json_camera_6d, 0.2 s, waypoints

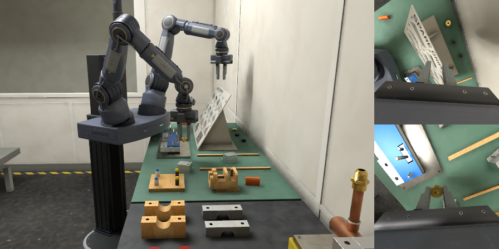R -11 58 1250, 1 97 23, 95 6 -30, 26. L 185 -257 1596, 0 97 24, 88 11 -46, 25. Base. Camera 449, 0 -97 -24
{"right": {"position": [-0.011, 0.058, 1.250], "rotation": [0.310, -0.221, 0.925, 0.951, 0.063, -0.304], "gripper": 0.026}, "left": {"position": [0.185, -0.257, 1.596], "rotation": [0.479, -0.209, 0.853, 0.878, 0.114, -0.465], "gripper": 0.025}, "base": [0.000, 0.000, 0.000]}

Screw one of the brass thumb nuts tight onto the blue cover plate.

{"right": {"position": [-0.046, 0.044, 1.285], "rotation": [0.062, -0.239, 0.969, 0.998, 0.015, -0.060], "gripper": 0.000}, "left": {"position": [0.185, -0.257, 1.596], "rotation": [0.479, -0.210, 0.852, 0.878, 0.113, -0.465], "gripper": 0.025}, "base": [0.000, 0.000, 0.000]}
